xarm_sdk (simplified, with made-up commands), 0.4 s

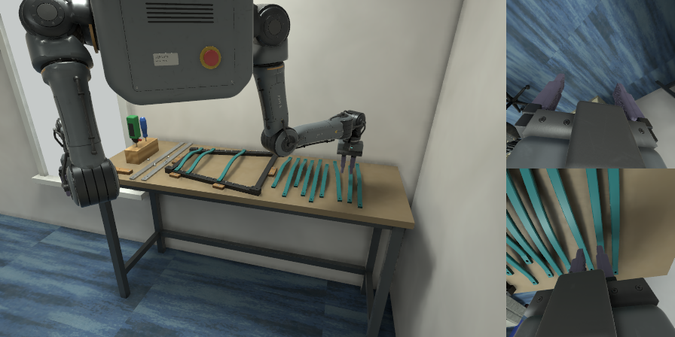R 135 -664 88, 0 0 -100, -61 -79 0, 23. L 259 294 133, 0 0 -100, 0 -100 0, 94. Base. Camera -804 135 641, 84 -34 -42, -38 -93 0
right.set_servo_cartesian([135.4, -664.4, 87.7, 180.0, -0.3, -37.4])
right.set_gripper_position(212)
left.set_servo_cartesian([259.0, 294.4, 132.9, 180.0, 0.0, 0.0])
left.set_gripper_position(850)
base.move(0.0, 0.0, 0.0)

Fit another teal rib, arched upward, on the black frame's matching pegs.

right.set_servo_cartesian([75.7, -691.2, 88.5, 179.8, -0.2, -37.5])
right.set_gripper_position(209)
left.set_servo_cartesian([259.1, 294.2, 132.8, 180.0, 0.0, 0.0])
